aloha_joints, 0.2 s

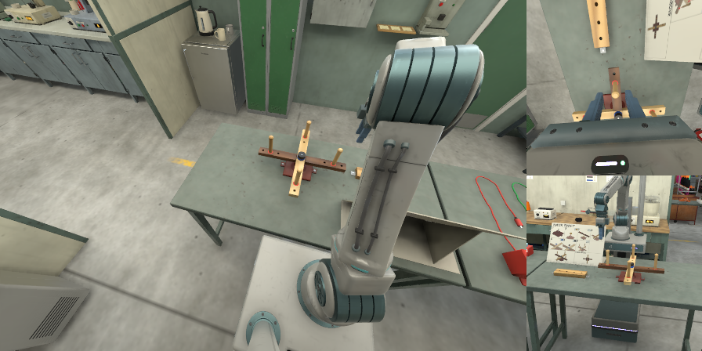R joints -16 27 -29 91 14 67 74, 581 -51 269, -1 0 -100, -100 1 1, 40. Torso joints 586. Base. Camera -7 169 727, 55 15 -82, 27 -96 0
[-0.271, 0.470, -0.510, 1.581, 0.245, 1.162, 1.284, 0.36, 0.586, 0.000, 0.000, 0.000]

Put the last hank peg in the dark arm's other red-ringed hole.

done
